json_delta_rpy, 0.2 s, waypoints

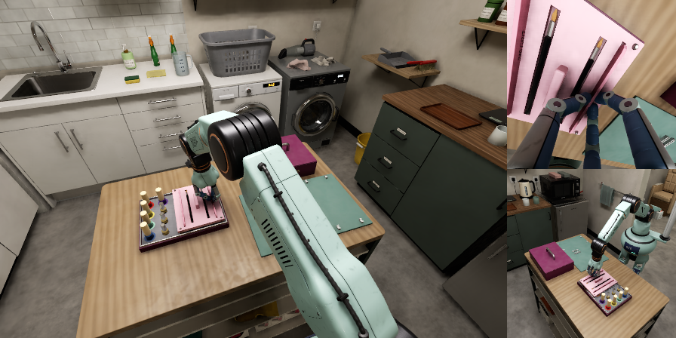R 618 -44 63, -3 -7 -100, -29 -95 8, 7, tips 0 -9 147, 10 8 147, -10 8 147. Base. Head -34 41. Camera 38 163 724, 62 -42 -66, -57 -82 0

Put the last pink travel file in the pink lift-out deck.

{"arm": {"position": {"x": 0.0, "y": -0.1, "z": -0.8}, "grip": 0.08, "thumb": {"thumb_x": 0.0, "thumb_y": -4.0, "thumb_z": 0.0}, "index": {"index_x": 4.0, "index_y": 1.0, "index_z": 0.0}, "middle": {"middle_x": -2.0, "middle_y": 1.0, "middle_z": 0.0}}, "base": {"forward": 0.0, "left": 0.1, "turn_left": 0.0}}
